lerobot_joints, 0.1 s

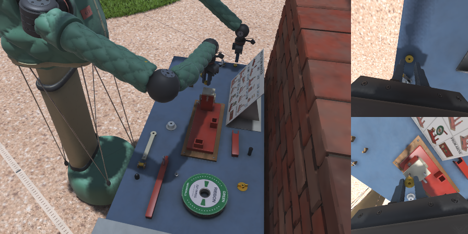R joints 76 19 -99 97 74 -79 -158, 700 101 205, 0 0 -100, 86 -51 0, 23. L joints 75 51 -111 63 96 -57 13, 853 587 63, 0 0 -100, -1 -100 0, 25. Torso joints 869. Base. Camera 801 -1125 1131, -15 70 -70, 98 22 0
{"right_j1.pos": 76.0, "right_j2.pos": 18.6, "right_j3.pos": -98.7, "right_j4.pos": 97.3, "right_j5.pos": 74.4, "right_j6.pos": -78.8, "right_j7.pos": -158.3, "right_grip.pos": 21, "left_j1.pos": 75.1, "left_j2.pos": 50.7, "left_j3.pos": -110.6, "left_j4.pos": 63.4, "left_j5.pos": 95.5, "left_j6.pos": -56.8, "left_j7.pos": 12.7, "left_grip.pos": 23, "t1.pos": 869.2, "forward.pos": 0.0, "left.pos": 0.0, "turn_left.pos": 0.0}

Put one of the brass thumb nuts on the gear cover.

{"right_j1.pos": 75.4, "right_j2.pos": 18.7, "right_j3.pos": -98.9, "right_j4.pos": 97.2, "right_j5.pos": 73.5, "right_j6.pos": -77.8, "right_j7.pos": -158.4, "right_grip.pos": 0, "left_j1.pos": 75.2, "left_j2.pos": 50.7, "left_j3.pos": -110.6, "left_j4.pos": 63.6, "left_j5.pos": 95.4, "left_j6.pos": -56.8, "left_j7.pos": 12.8, "left_grip.pos": 23, "t1.pos": 869.3, "forward.pos": 0.0, "left.pos": 0.1, "turn_left.pos": 0.0}
